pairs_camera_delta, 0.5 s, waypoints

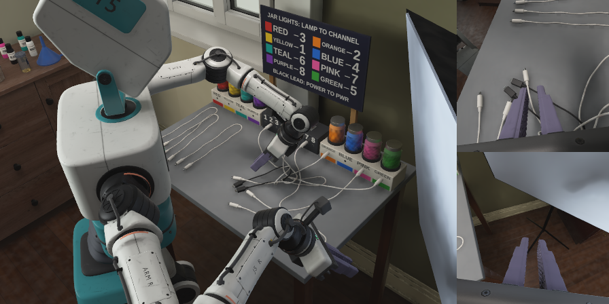R 261 250 1012, 69 44 58, 27 59 -76, 17. L 90 39 1453, -46 50 73, 46 -57 68, 17. Base. Camera 1801, -9 -78 -62

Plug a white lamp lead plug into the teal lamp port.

R: position x=+0 y=+0 z=+0 | L: position x=-6 y=+7 z=-4 rotation rx=+1.5 ry=-5.7 rz=-2.3 | base forward=+0 left=+0 turn_left=+0.0
